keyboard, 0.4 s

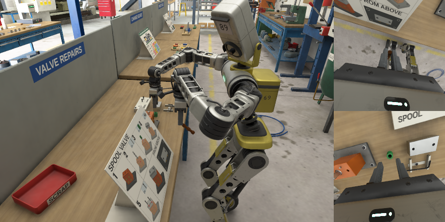R -75 655 1276, 0 100 0, 16 0 99, 36. L 55 525 860, 0 100 0, 10 0 100, 11. Base. Camera 742, 0 48 88, 100 1 0

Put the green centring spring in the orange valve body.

R> f29 w2 L> x11
